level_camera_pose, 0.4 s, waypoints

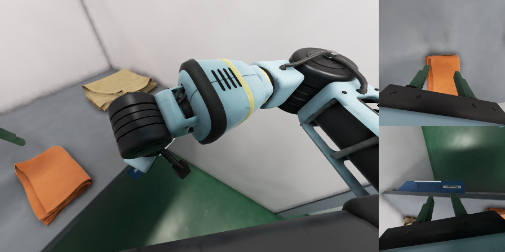R -97 321 191, -15 92 36, -45 26 -86, 40. L -512 299 184, -6 98 18, 75 -7 66, 60. Base. Head -8 48. Camera 1235, 0 74 67, 100 0 0
R476580298485592536455526414040 L372575296494598518575493566060 B500500500 E500500

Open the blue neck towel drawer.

R484593310467578553489552416040 L372576297503598520595491530060
